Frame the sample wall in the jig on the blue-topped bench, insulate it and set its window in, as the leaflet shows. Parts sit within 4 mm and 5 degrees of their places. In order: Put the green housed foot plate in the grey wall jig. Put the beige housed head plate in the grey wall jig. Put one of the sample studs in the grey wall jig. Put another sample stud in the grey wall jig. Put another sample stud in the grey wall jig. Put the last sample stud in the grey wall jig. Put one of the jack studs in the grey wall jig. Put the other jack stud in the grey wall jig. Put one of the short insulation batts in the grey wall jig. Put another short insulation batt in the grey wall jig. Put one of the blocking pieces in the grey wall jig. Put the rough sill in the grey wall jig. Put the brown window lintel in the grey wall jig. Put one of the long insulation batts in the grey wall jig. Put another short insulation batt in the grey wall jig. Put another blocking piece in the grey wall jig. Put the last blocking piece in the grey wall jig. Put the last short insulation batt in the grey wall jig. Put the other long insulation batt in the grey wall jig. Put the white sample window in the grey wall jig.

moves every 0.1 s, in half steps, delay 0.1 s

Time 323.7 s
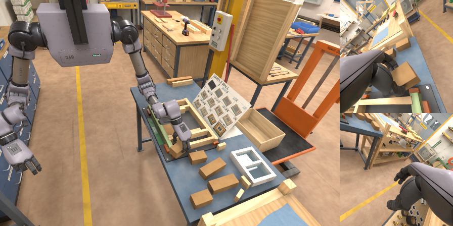C539 R361679374500600500577500437059t515510624i524584625m505583625r489540566l473538559e310651459 L525690417500600500436500577051t515487624i523421625m505421625r488458556l472461551e473655508

L484502585500464500500t501482497i499509499r500499500
L484502585500462500500
L483502583501462502500
L483500583501462502500
L485500586502462499500t502481497m500510498
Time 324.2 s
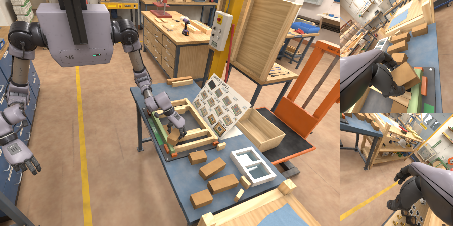C539 R361678374500600500577500437059t515510624i524584625m505583625r489540566l473538559e310651459 L520690442500600499412500547050t515486624i523421625m505421625r488457556l472460551e466654526

L484502585502462499500
L482502585501462502500
L483500583501462502500
L484500585502462499500
L482502585502462499500
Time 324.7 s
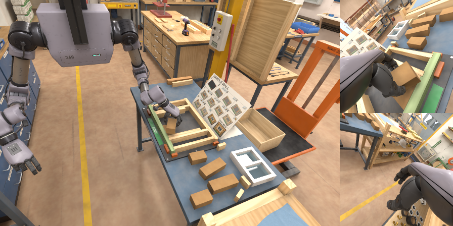C539 R361679374500600500577500437059t515510624i524584625m505583625r489540566l473538559e310651459 L516690462500600499401500517050t515486624i523421625m505421625r488457556l472460551e461648543

L482502585503464501500
L486500584501464502500
L485500582500462500500
L484504580500464500500
L485510576502466499500
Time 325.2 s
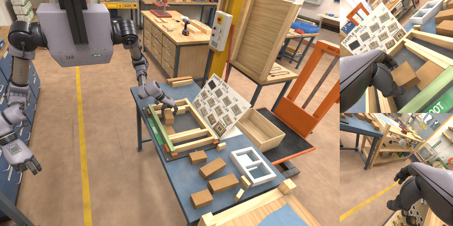C539 R361679374500600500577500437059t515510624i524584625m505583625r489540566l473538559e310651459 L511690487500600499402500479050t515486624i523421625m505421625r488457556l472460551e459639558

L491518553503476501500
L494524525501488502500
L497518508
hold
hold
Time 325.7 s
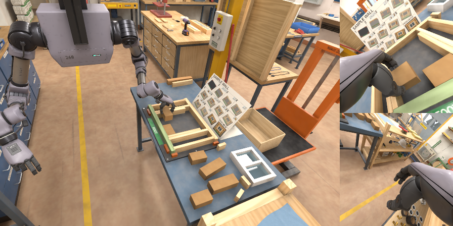C539 R361679374500600500577500437059t515510624i524584625m505583625r489540566l473538559e310651459 L509694496500600500407500465050t515486624i523421625m505421625r488457556l472460551e457634564

hold
L500506500502500499500
L500512500502502499500
L499518498
L500520500
L500522500
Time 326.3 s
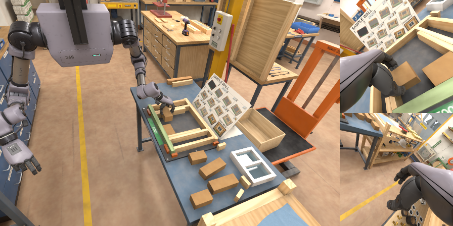C539 R361679374500600500577500437059t515510624i524584625m505583625r489540566l473538559e310651459 L509697496500600501406500465050t515486624i523421625m505421625r488457556l472460551e456635563

L500524500
L500526500
L500524500
L499524503
L499524503
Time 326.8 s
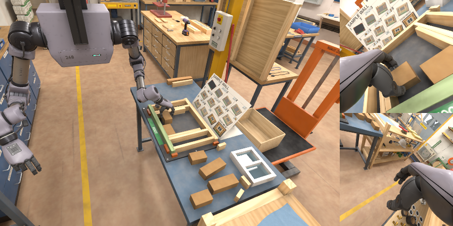C539 R361679374500600500577500437059t515510624i524584625m505583625r489540566l473538559e310651459 L509703496500600501406500465050t515486624i523421625m505421625r488457556l472460551e453637561

L501520502
L500512500
L500506500
hold
hold
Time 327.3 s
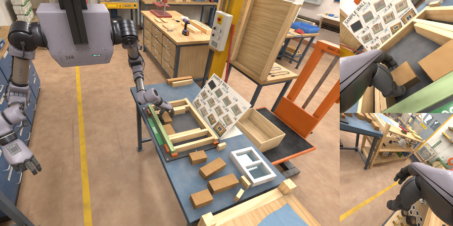C539 R361679374500600500577500437059t515510624i524584625m505583625r489540566l473538559e310651459 L509708497500600501406500466050t515486624i523421625m505421625r488457556l472460551e452638560

hold
Lt500490499i500505499m500505499
L500502500t499500500i500501500m500501500
Lt500501500i500499500m500499500
hold
Lt501500500i500499500m500499500
L500500500501500502500t500501500i500498500m500499500
L504492503495500513500t500504500i501495500m500494500
L506486504489498527500t500508500i501492500m500491500r500502504l500501504
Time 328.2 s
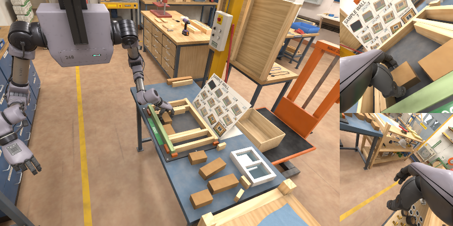C539 R361679374500600500577500437059t515510624i524584625m505583625r489540566l473538559e310651459 L509708497500600501406500465055t515489624i524419625m505419625r488457556l472460551e452638560

L504490503488498530500i501493500m500492500r500503507
L496498497491500524500t500504500l500501504
L485502492496500515500r500501505l500501504
L481500491i500499500r500500504l500501504
L476500491
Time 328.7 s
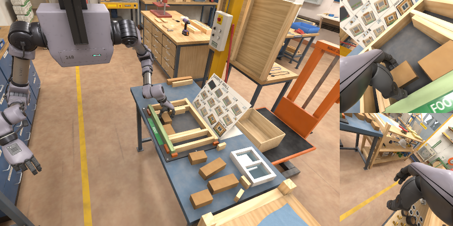C539 R361679374500600500577500437059t515510624i524584625m505583625r489540566l473538559e310651459 L508706496480598493409479465071t515496624i524411625m505410625r489460563l473461556e468629566

L476500491l500501502
L479500492
L482500495
L489502496
L497498499499500498500
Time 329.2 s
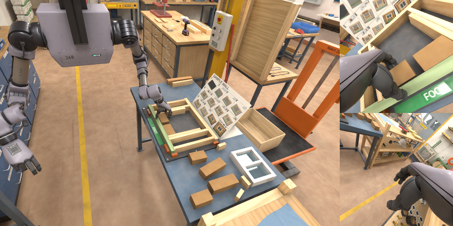C539 R361678374500600500577500437059t515510624i524584625m505583625r489540566l473538559e310651459 L502706494479598493409478465072t515497624i524410625m505410625r489460566l473463560e459634563

L503488501501500493500
L503474501504500485500
L500454500509500476500
L497442499511500471500
L497460499508500479500
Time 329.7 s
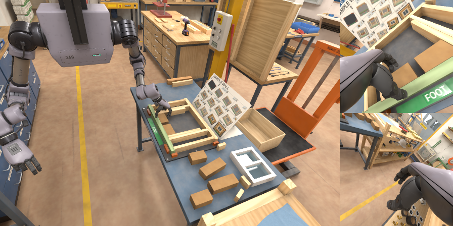C539 R361679374500600500577500437059t515510624i524584625m505583625r489540566l473538559e310651459 L502701494489599496407488465072t515497624i524410625m505410625r489460566l473463560e452636562

hold
hold
L500500500
R500502500t500503500i500498500m500499500 L499498498
R500518500t500506500i500495500m500495500 L499496489500508500500
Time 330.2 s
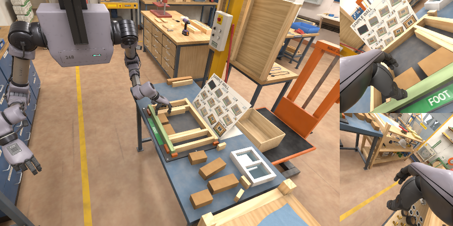C539 R361679374500600500577500437059t515510624i524584625m505583625r489540566l473538559e310651459 L502696494499600499406498465072t515497624i524410625m505410625r489460566l473463560e445637560

R500536500t500509500i499492500m500492500 L500492480500518500500
R500556500t500511500i499490500m500490500 L497488470500528500500
R500568500t500510500i499490500m500489500 L496484462500534500500
R501564502t501506499i500497499m500497499 L498482457499536498500
R501548502t500498500i500499500m500500501 L498484457499536498500
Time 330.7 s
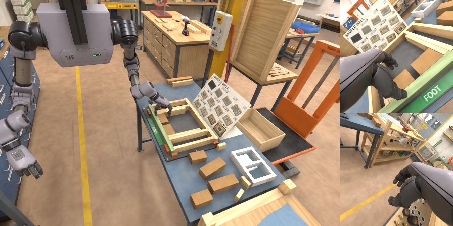C539 R361690374500600500577500437035t515522624i523572625m505572625r489540566l473538559e314653463 L502693488498600500402498483072t515497624i524410625m505410625r489460566l473463560e443639558

R500524500t500499500i500498500m500499500 L496486458498538501500
R500508500t500502500i500499500m500499500 L495484456498538501500
Rt501515497i500494499m500493498r500500498l500500498 L498486457500538500500
Rt500502500i500499500m500498500r500500501l500500501 L496488458500538500500
R500500500t500503500i500498500m500498500r500500501l500500501 L498488457497538499500
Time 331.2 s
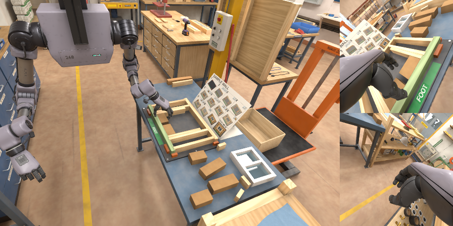C539 R361696374500600500577500437027t515527624i522569625m505569625r489540565l473538559e317654464 L501689477499600500401499517072t515497624i524410625m505410625r489460566l473463560e443641556

Rt500494502i500501501m500501501l500500501 L497490455497536499500
Rt500497501 L496492458500536500500
L496492458500536500500
L498492457498538501500
L497492460498536501500
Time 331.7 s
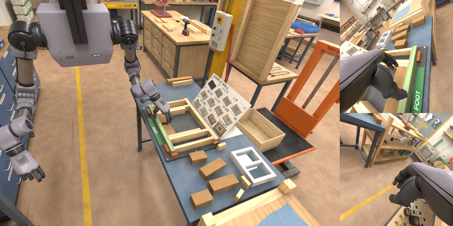C539 R361696374500600500577500437027t515526624i522568626m505568625r489540566l473538560e317654464 L500687466499600500412499547072t515497624i524410625m505410625r489460566l473463560e446643552

L497490460500536500500
L496490458500538500500
L497490455498538501500
L498492457498536501500
L497492460500536500500
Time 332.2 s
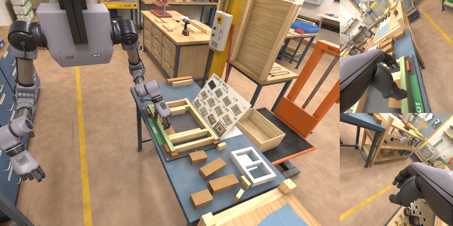C539 R361696374500600500577500437027t515526624i522568626m505568625r489540566l473538560e317654464 L499684454500600500436500576072t515497624i524410625m505410625r489460566l473463560e455646548

L496492458500538500500
L498492457500538500500
L498492457500538500500
L496490458498536501500
L496490458498536501500
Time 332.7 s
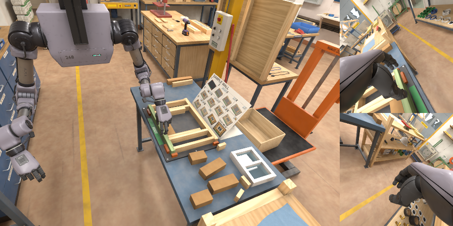C539 R361696374500600500577500437027t515526624i522568626m505568625r489540566l473538560e317654464 L498682443500600501465500594072t515497624i524410625m505410625r489460566l473463560e466648541

L498492457500536500500
L498492457500536500500
L496490458500536500500
L497492460500536500500
L497492466498530501500
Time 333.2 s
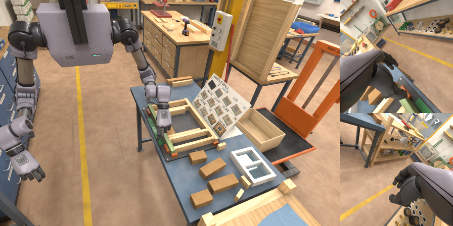C539 R361696374500600500577500437027t515526624i522568626m505568625r489540566l473538560e317654464 L498680431501600500499500600072t515497624i524410625m505410625r489460566l473463560e475650530

L499494474498522501500
L499498487501512502500
L499500494
hold
hold
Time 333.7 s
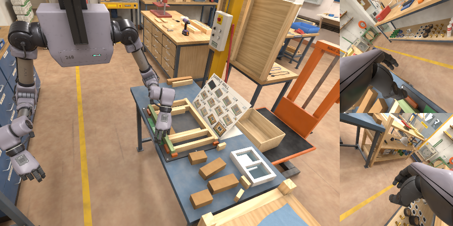C539 R361696374500600500577500437027t515526624i522568626m505568625r489540566l473538560e317654464 L497679425500600500516500599072t515497624i524410625m505410625r489460566l473463560e479651523

hold
B499500504
B499499512
B498497521
B498496529
B497495537
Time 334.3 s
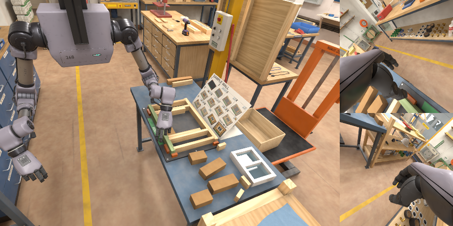C539 R365696373500600500579500439027t515526624i522568626m505568625r489540566l473538560e317654462 L499679429500600500513500599072t515497624i524410625m505410625r489460566l473463560e478651526

B496494545
B496494553
B496493559
B495492564
B494491571
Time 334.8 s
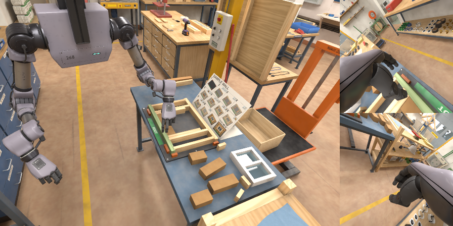C539 R382696371500600500589500454027t515526624i522568626m505568625r489540566l473538560e320654450 L505679448500600500496500600072t515497624i524410625m505410625r489460566l473463560e468651541

B494490575
B494489579
B494489580
B494490582
B494490583
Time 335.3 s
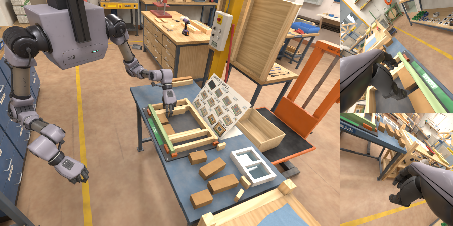C539 R410696373500600500598500480027t515526624i522568626m505568625r489540566l473538560e329654432 L507679481500600500468500595072t515497624i524410625m505410625r489460566l473463560e445651560

L500500500 B494489585
B494489584
B493489584
B493489581
B494490576
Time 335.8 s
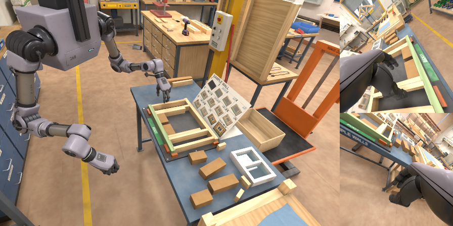C539 R440696384500600500599500511027t515526624i522568626m505568625r489540566l473538560e344654415 L498679517500600500440500580072t515497624i524410625m505410625r489460566l473463560e416651573

B495491572
B495492566
B495492562
B496493556
B496494548
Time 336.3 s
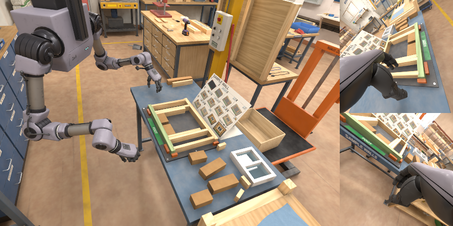C539 R460696399500600500594500535027t515526624i522568626m505568625r489540566l473538560e361654406 L484679542500600500423500564072t515497624i524410625m505410625r489460566l473463560e389651577

B497495541
B497495534
B498496526
B499498517
B500499508
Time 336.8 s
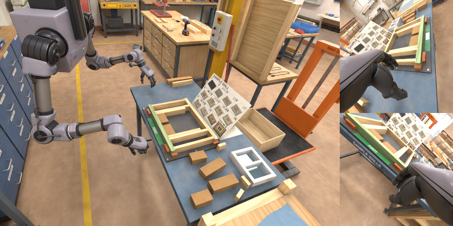C539 R470696411500600500587500549027t515526624i522568626m505568625r489540566l473538560e371654402 L472679556500600500414500551072t515497624i524410625m505410625r489460566l473463560e374651575

B502501502
B508503500
B517506500
B526509500
B533512500
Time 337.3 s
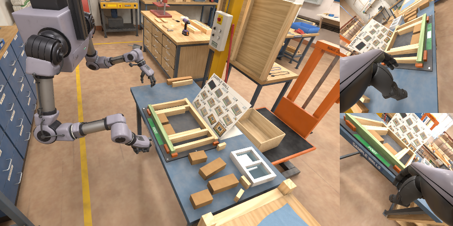C539 R475696414500600500586500551027t515526624i522568626m505568625r489540566l473538560e375654403 L473679559500600500413500549072t515497624i524410625m505410625r489460566l473463560e376651576

B540515501
B547517501
B553518501
B558520501
B561522501
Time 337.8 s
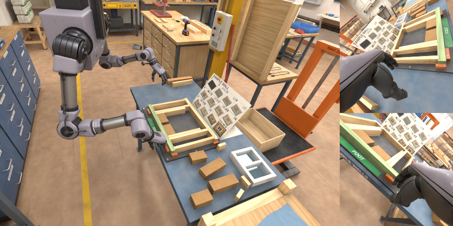C539 R497696422500600500586500551027t515526624i522568626m505568625r489540566l473538560e397654411 L495679567500600500413500549072t515497624i524410625m505410625r489460566l473463560e398651584

B563523501
B565523501
B567523501
B567524501
B567524501
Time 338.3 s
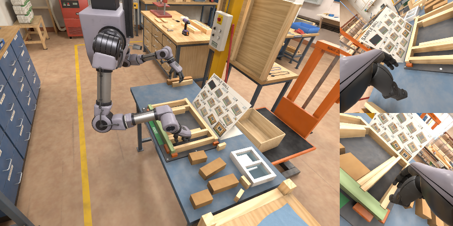C539 R532696435500600500586500551027t515526624i522568626m505568625r489540566l473538560e432654424 L529679580500600500412500548072t515497624i524410625m505410625r489460566l473463560e431651597

B565523501
B563522501
B559521501
B554519501
B549518500
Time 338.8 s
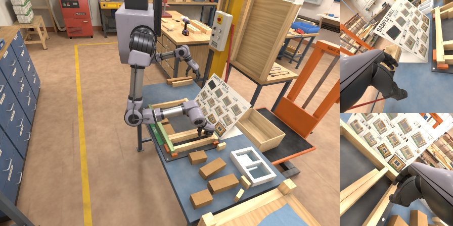C539 R566696448500600500586500552027t515526624i522568626m505568625r489540566l473538560e466654436 L564679593500600500412500548072t515497624i524410625m505410625r489460566l473463560e465651609

B543515500
B534512500
B527510501
B520507501
B512504500
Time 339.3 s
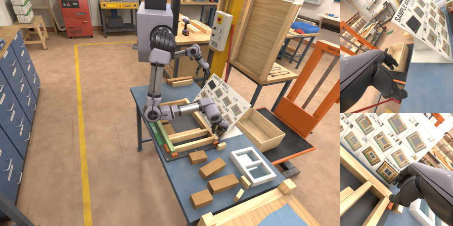C539 R587696456500600500586500552027t515526624i522568626m505568625r489540566l473538560e487654444 L584679601500600500412500548072t515497624i524410625m505410625r489460566l473463560e486651617

hold
hold
hold
hold
hold
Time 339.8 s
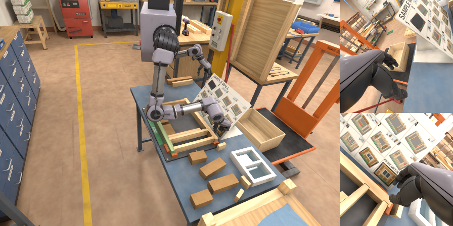C539 R590696457500600500586500552027t515526624i522568626m505568625r489540566l473538560e490654445 L587679603500600500412500548072t515497624i524410625m505410625r489460566l473463560e489651618

hold
R501500479500508500500
R505500454500518500500
R506500427500528500500
R509500414500534500500
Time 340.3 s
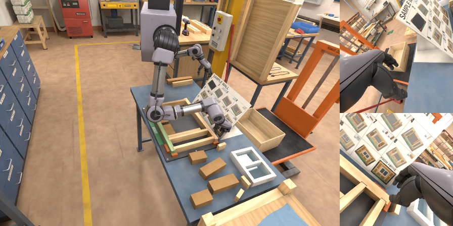C539 R590696455500600500588500548027t515526624i522568626m505568625r489540566l473538560e489652441 L587679603500600500412500548072t515497624i524410625m505410625r489460566l473463560e489651619

R510500407500538500500
R509500405500538500500
R509500405499538498500
R509500405497538499500
R509500405498538501500
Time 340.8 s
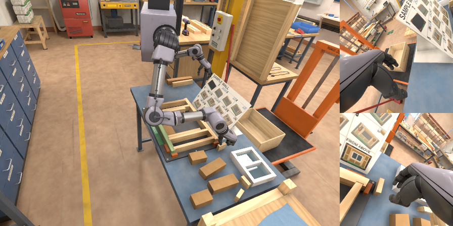C539 R593696429500600501599500515027t515526624i522568626m505568625r489540566l473538560e488643424 L587679603500600500412500548072t515497624i524410625m505410625r489460566l473463560e489651619

R511500405498538501500
R509500405499538498500
R509500405499538498500
R507502406498538501500
R511500409498538501500
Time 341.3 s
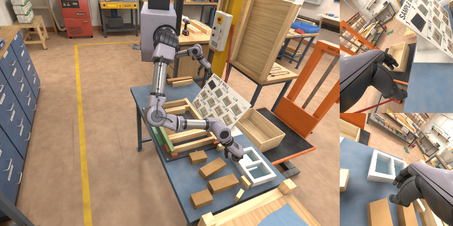C539 R595696406500600501599500483027t515526624i522568626m505568625r489540566l473538560e491635414 L587679603500600500412500548072t515497624i524410625m505410625r489460566l473463560e489651619

R510500407497538499500
R510500407497538499500
R510502407498538501500
R509504410500538500500
R509510414498536501500
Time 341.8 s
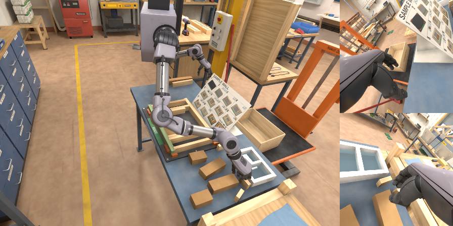C539 R598696379500600501585500447027t515526624i522568626m505568625r489540566l473538560e499633411 L587679603500600500412500548072t515497624i524410625m505410625r489460566l473463560e489651619

R507518426498530501500
R506528455498518501500
R501534484498508501500
R500524500
hold
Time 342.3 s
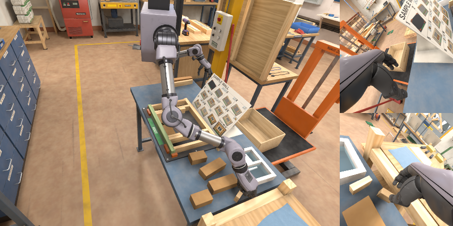C539 R600701363500600501572501430027t515526624i522568626m505568625r489540566l473538560e510635414 L587679603500600500412500548072t515497624i524410625m505410625r489460566l473463560e489651618

hold
R500500500
R498504501
R498514501500498500500
R498524501500496500500
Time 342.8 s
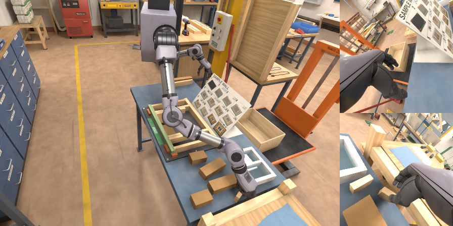C539 R600702363500600500571500430027t515526624i522568626m505568625r489540566l473538560e510636415 L587679603500600500412500548072t515497624i524410625m505410625r489460566l473463560e489651618

R498528501
R499526503
R501522502
R502516499
hold
